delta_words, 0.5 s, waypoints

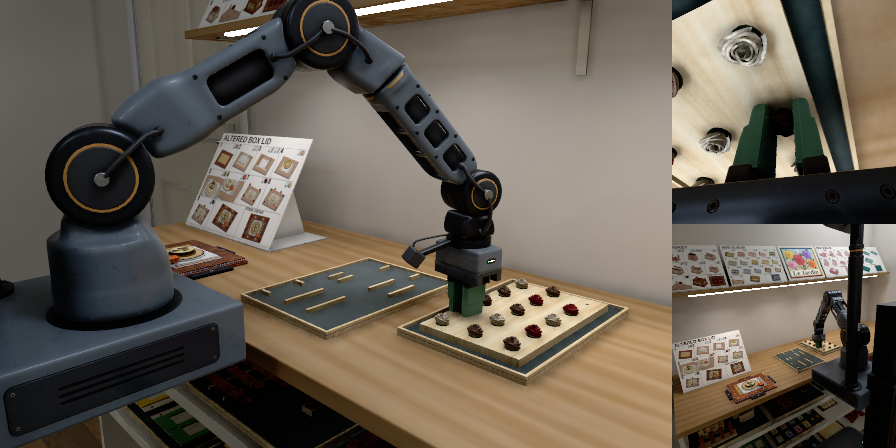R 207 330 843, 0 100 0, -54 0 84, 17. Base. Camera 1165, 0 22 97, 100 1 0

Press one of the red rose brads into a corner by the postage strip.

R left 30 up 34 away 25 close 4
